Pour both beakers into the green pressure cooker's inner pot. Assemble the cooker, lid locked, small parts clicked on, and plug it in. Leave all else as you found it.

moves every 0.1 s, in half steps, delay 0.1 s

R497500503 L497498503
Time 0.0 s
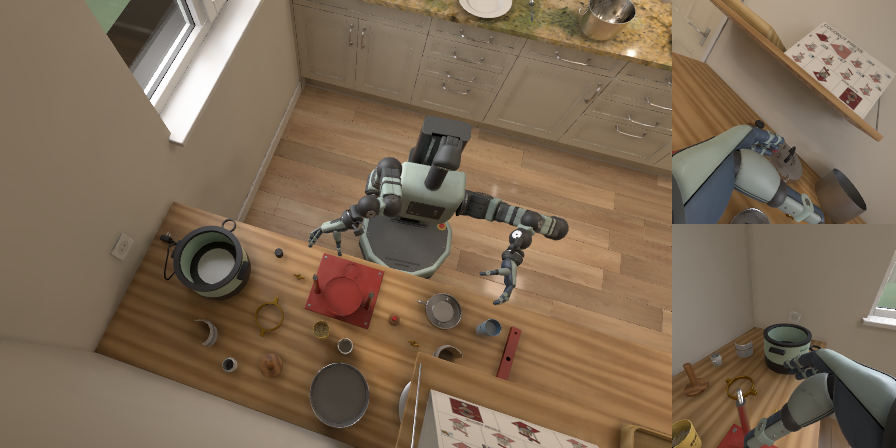C568 R494810353478571433405500531081t513490603i518589604m503590605r489590602e548811428 L626817325409504458458486590081t513510603i518411604m503411605r489410602e705850390

hold
Li501500500r500509501
Lm501500500r500536496
Li502500500m502500500r502554473
Lr502546457
Lr502523461
Lr501505479
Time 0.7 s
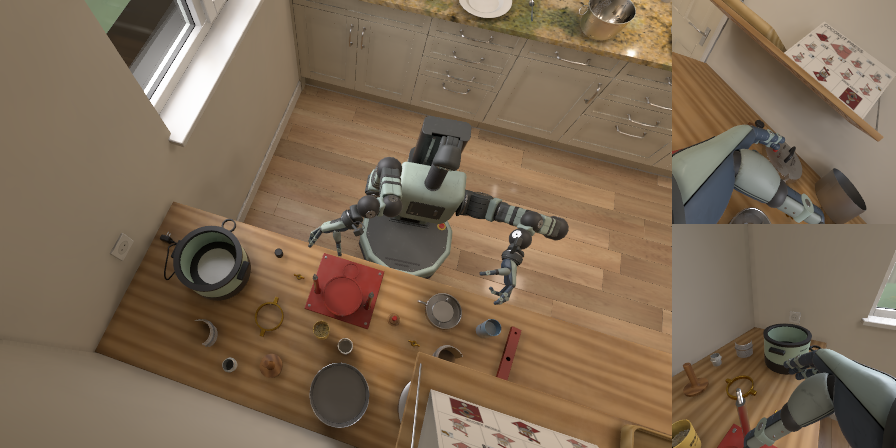C568 R494810353478571433405500531081t513490603i518589604m503590605r489590602e548811428 L626817325409504458458486590081t513510603i519411604m505411605r490455590e705850390

Lr500501493
Lr500500496
Lr500499496
Ri501500500r500491501
Rm501500500r500464495
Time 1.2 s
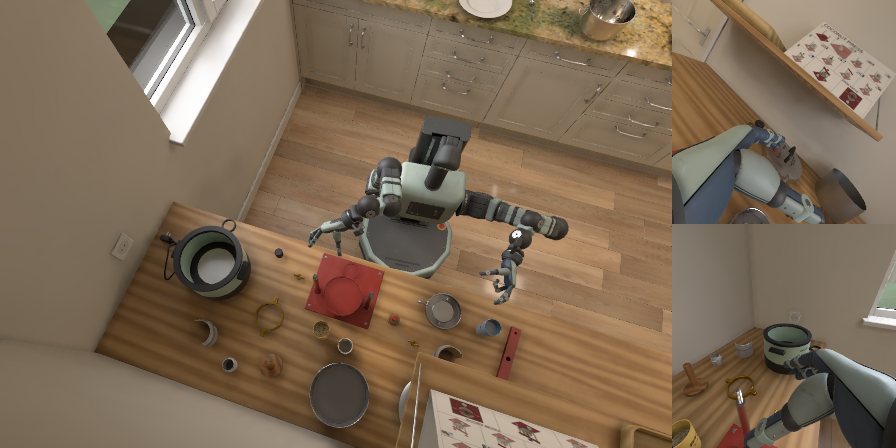C568 R494810353478571433405500531081t513490603i518589604m503590605r489590602e548811428 L626817325409504458458486590081t513511603i520411604m505411605r491467557e705850389

Ri502500500m502500500r502446473
Rr502455456
Rr502478459
Rr501496477
hold
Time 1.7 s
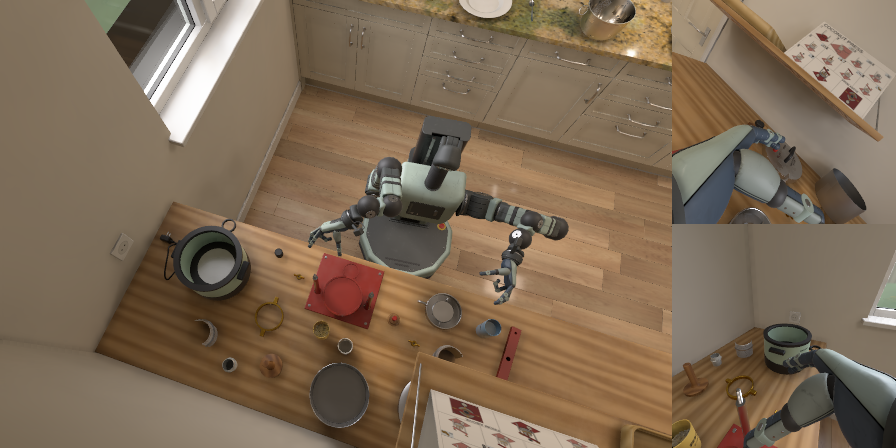C568 R494810353478571433405500531081t513490603i520589604m505590605r491533564e548811428 L626817325409504458458486590081t513511603i520411604m505411605r492466555e705850389

Rr500500497
R500498503 L500496503
R500492503e500494497 L500492503e500494500
R499484502e500484497 L499484502e500486500
R497476503e498476499 L497476503e500476500
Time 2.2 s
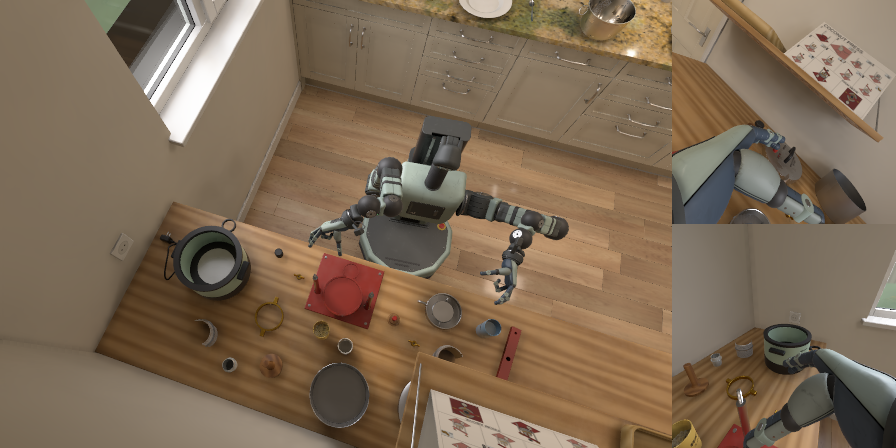C568 R494809353478571433405500531081t513489603i520589604m505590605r491534555e548811428 L626816325409504458458486589081t513511603i520411604m505411605r492466555e705849390

R497470503e498470499 L497468503e498470499
R497462503e498462499 L497462503e500464497
R499456502e500458497 L499456502e498458499
R499450502e502458491 L500450503e498454499
R500444503e504460485 L500442503e496450499
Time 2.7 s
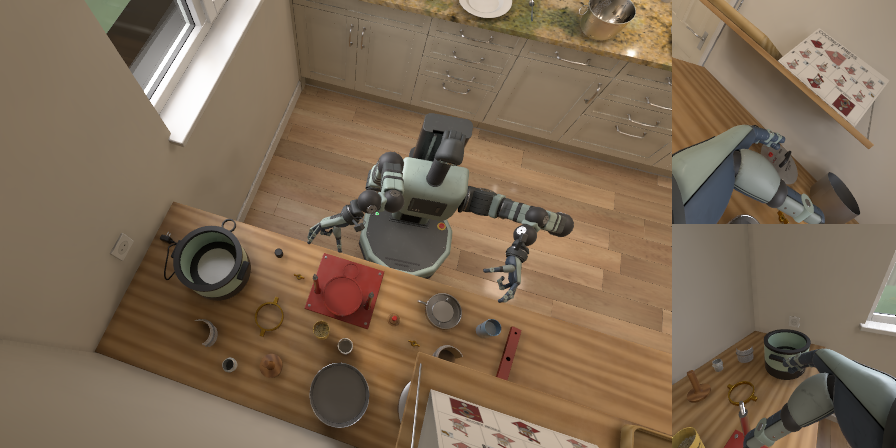C568 R494799353479571433405500530081t513489603i520589604m505590605r491534555e548803428 L626807325409504458458486589081t513511603i520411604m505411605r492466555e705841389

R499448504e503460490 L497444503e496450499
R497454503e501458496 L497452503e498454499
R497454503e500458497 L497454503e500456500
R499454504e501456496 L499454504e500456500
R500458503e500456500 L499456504e500458500
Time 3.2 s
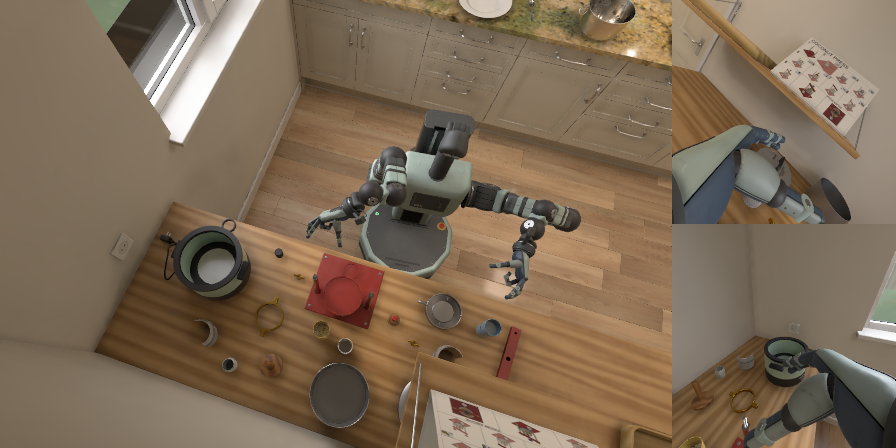C568 R494786353479571433405500530081t513489603i520589604m505590605r491534555e549792426 L626794325409504458458486590081t513511603i520411604m505411605r492466555e704828389

R499458502e498456499 L497458503e501458498
R497454503e500456497 L499456502e498456499
R497452503e499458494 L499452502e498456499
R499456504e500458497 L497454503e498456499
R497460503e498458499 L497456503e500458500
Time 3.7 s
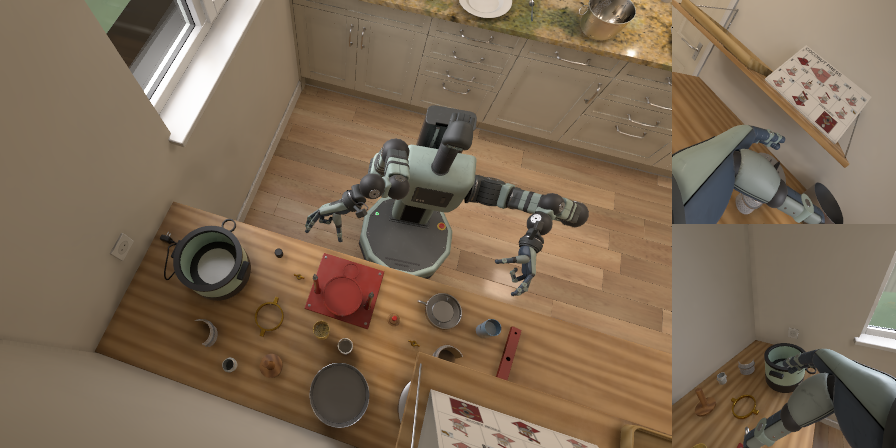C568 R494775353479571433405500530081t513489603i520589604m505590605r491534555e549780426 L626782325409504458458486590081t513511603i520411604m505411605r492466555e704817390

R497460503e499458502 L499458504e500460500
R497454503e501458496 L499454504e498458499
R499454504e500458497 L497456503e498458499
R500458503e498458499 L499456502e498458499
R497460503e497458500 L499458502e500458500
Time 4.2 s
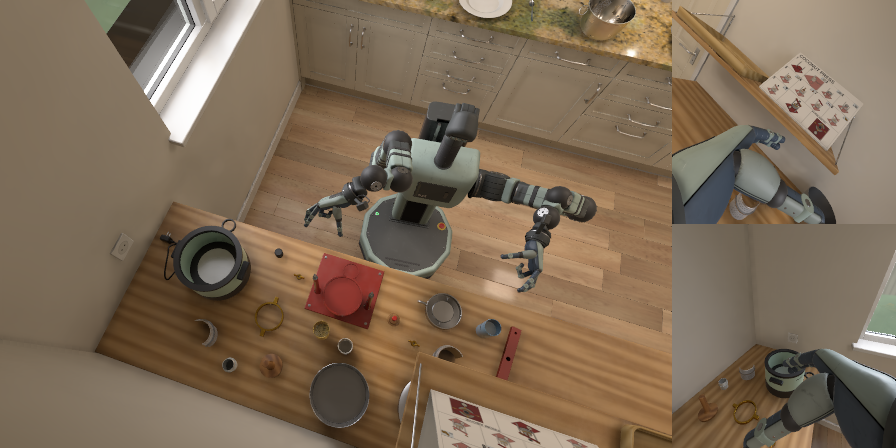C568 R494764353479571433405500530081t513489603i520589604m505590605r491534555e549769426 L626771325409504458458486590081t513511603i520411604m505411605r492466555e704806389

R497456503e498458496 L499454504e500458500
R497456503e500458497 L499454504e500458500
R499456504e501458496 L497454503e498456499
R499458504e500458497 L497458503e498458499
R497456503e501458496 L497456503e498458499
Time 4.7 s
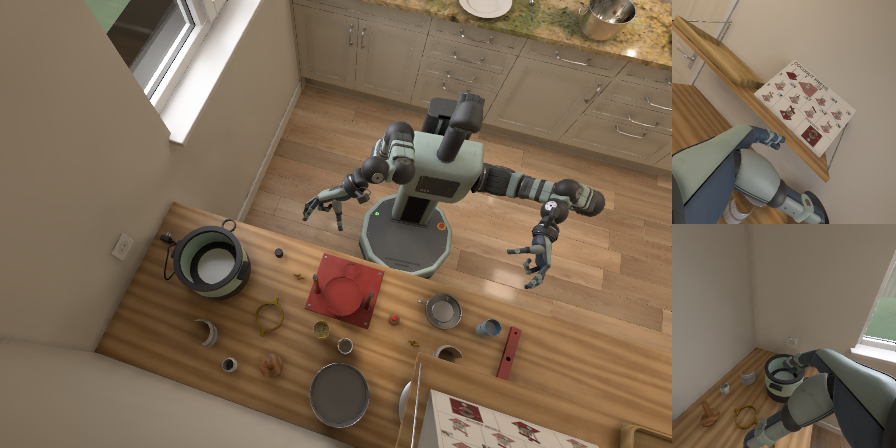C568 R494753353478571433405500531081t513489603i520589604m505590605r491534555e549758426 L626760325409504458458486590081t513511603i520411604m505411605r492466555e704794390

R497458503e498458499 L499458502e501460498
R499458502e498458499 L497456503e501458498
R499456504e500458497 L499454504e498456499
R499456504e500458497 L499454504e498456499
R499456504e500458497 L497454503e498458499
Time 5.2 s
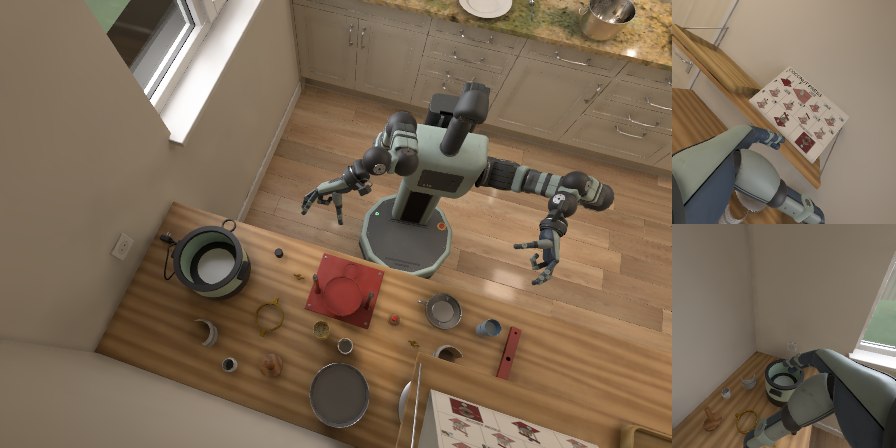C568 R494741353478571433405500531081t513489603i520589604m505590605r491534555e549747426 L626749325409504458458486589081t513511603i520411604m505411605r492466555e704783390

R497458503e500458497 L497456503e498458499
R497458503e500458497 L497458503e500458500
R497458503e498458499 L497458503e501460498
R497456503e500458497 L499456504e500458497
R497458503e498456499 L499456504e501458498
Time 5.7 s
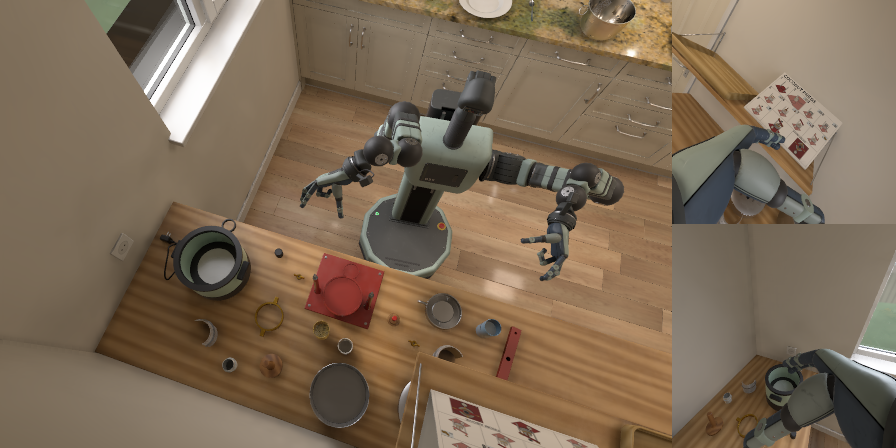C568 R494730353479571433405500531081t513489603i520589604m505590605r491534555e549735426 L626738325409503458458486590081t513511603i520411604m505411605r492466555e704772390

R499464504e496454505 L499462504e503460500
R499470504e494456511 L497468503e503466500
R499478504e496468505 L497476503e501476498
R497486503e498484499 L497484503e501484498
hold
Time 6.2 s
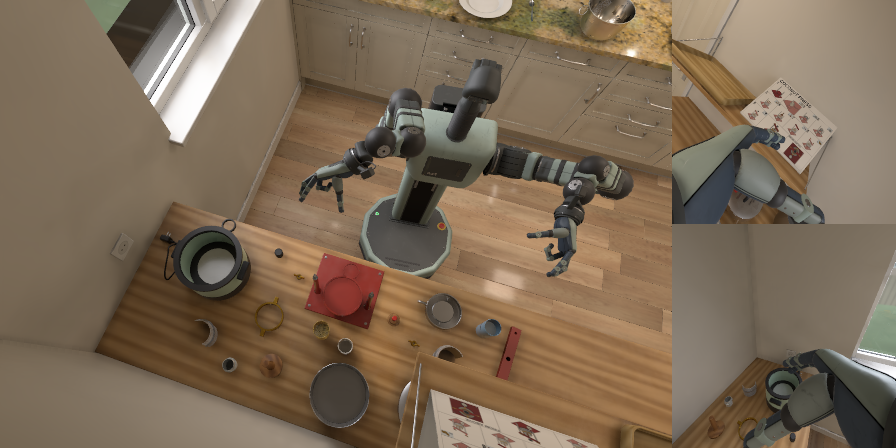C568 R494723353478571433405500531081t513489603i520589604m505590605r491534555e548724428 L626730325409503458458486590081t513511603i520411604m505411605r492466555e705763390

R497496503
hold
hold
hold
B502498501
B507490504
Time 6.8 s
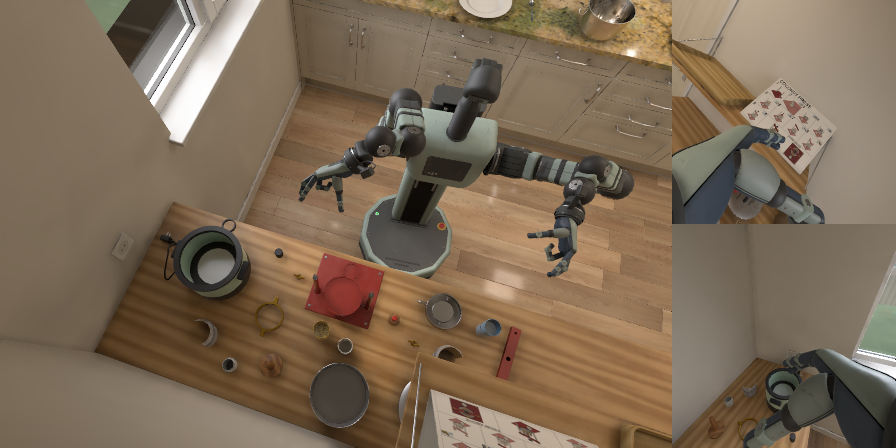C568 R494722353478571433405500531081t513489603i520589604m505590605r491534555e548724428 L626730325409504458458486589081t513511603i520411604m505411605r492466555e705762390

B515478510
B524466515
B531457519
B535451521
B536449523
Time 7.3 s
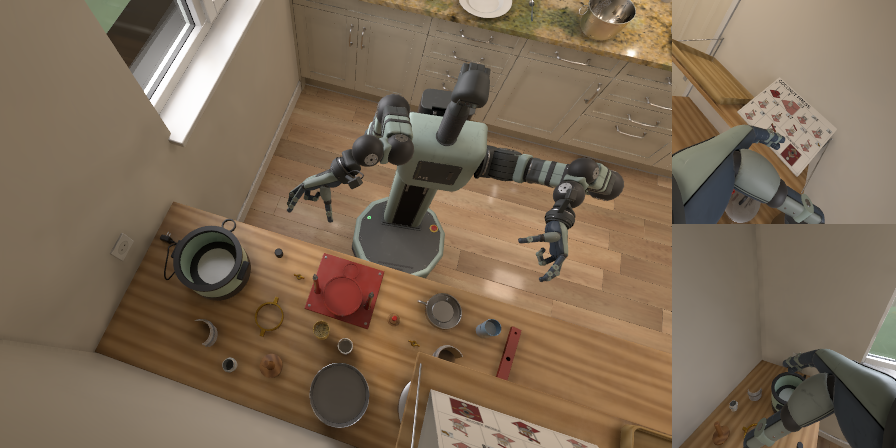C568 R485722343481571432404500527081t513489603i520589604m505590605r491534555e535724419 L617730320411503454454486588081t513511603i520411604m505411605r492466555e693761387

B536450522
B532455520
B527463517
B519474513
R506496508 B511485507
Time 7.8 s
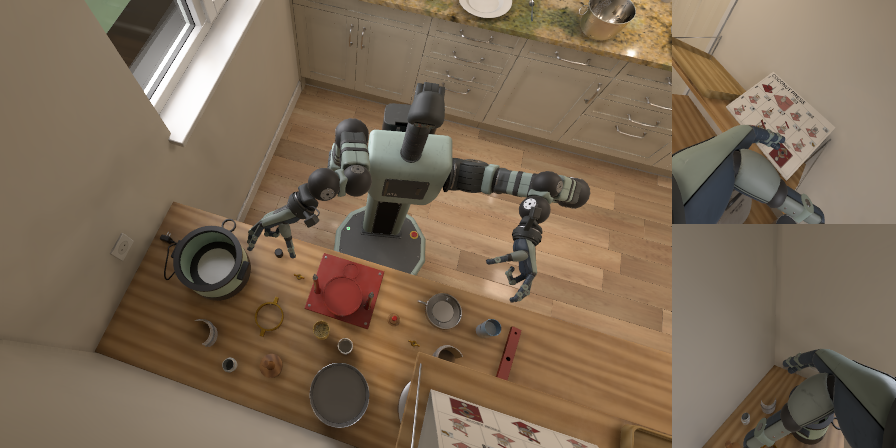C568 R465722321486571431402500520081t513489603i520589604m505590605r491534555e511724402 L599730308415504448448486584081t513511603i520411604m505411605r492466555e671762382

hold
hold
hold
hold
hold
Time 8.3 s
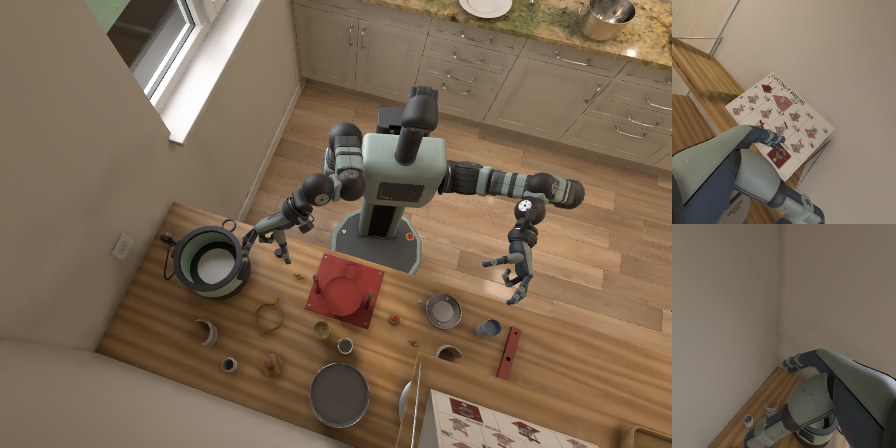C568 R464721319487571431402500518081t513489603i520589604m505590605r491534555e508724400 L598729308416503447447486583081t513511603i520411604m505411605r492466555e668762381

hold
hold
hold
hold
hold
